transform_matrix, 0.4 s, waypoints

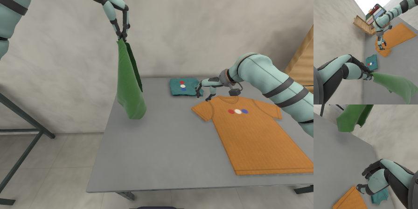R 567 -207 152, 1 0 -100, 66 75 0, 26, tips 13 20 104, 18 59 106, 3 59 105. L 561 104 397, 0 0 -100, -50 87 0, 0, tips 11 -37 105, 19 -46 106, 3 -41 104. Base. Head 0 35. Camera 184 -1 507, 69 0 -72, 0 -100 0
right matrix: -0.750 0.662 0.006 0.567 0.662 0.750 0.000 -0.207 -0.004 0.004 -1.000 0.152; gripper: 0.026; thumb: 0.013 0.020 0.104; index: 0.018 0.059 0.106; middle: 0.003 0.059 0.105
left matrix: -0.865 -0.501 0.002 0.561 -0.501 0.865 0.003 0.104 -0.004 0.002 -1.000 0.397; gripper: 0.000; thumb: 0.011 -0.037 0.105; index: 0.019 -0.046 0.106; middle: 0.003 -0.041 0.104
base: 0.000 0.000 0.000
head: 0.001 0.612

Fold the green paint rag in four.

right matrix: -0.787 0.614 0.051 0.570 0.616 0.782 0.094 -0.193 0.018 0.105 -0.994 0.159; gripper: 0.027; index: 0.018 0.059 0.105; middle: 0.003 0.059 0.106
left matrix: -0.865 -0.501 0.002 0.561 -0.501 0.866 0.003 0.104 -0.004 0.002 -1.000 0.397; thumb: 0.014 -0.052 0.100; index: 0.017 -0.033 0.102; middle: 0.004 -0.039 0.103
base: 0.000 0.000 0.001
head: 0.003 0.612
